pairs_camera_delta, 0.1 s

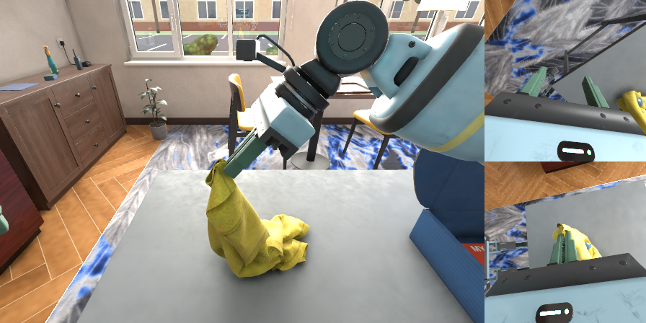R -13 7 347, -63 67 38, -5 -53 85, 2. L -371 100 308, -1 86 52, 76 -33 55, 70. Base. Head 0 32. Camera 446, 0 -85 -52

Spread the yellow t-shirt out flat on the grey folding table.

R: position x=-23 y=+26 z=+2 rotation rx=+0.0 ry=+0.7 rz=-2.6 grip=-2 | L: position x=-4 y=+1 z=+1 | base forward=+0 left=+0 turn_left=+0.0 | head pan=+0.0 tilt=+0.2
